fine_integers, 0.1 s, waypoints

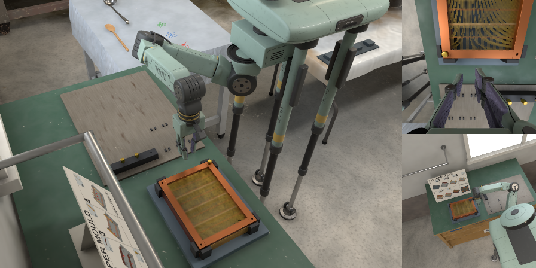R 556 187 113, 0 0 -100, 100 0 0, 25. Base. Camera 963 899 990, -38 -60 -70, -86 50 4
55561,18661,11310,22209,22189,-68,2531,0,0,0

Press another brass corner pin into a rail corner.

60531,14805,11324,22233,22188,1,2532,-13,20,1
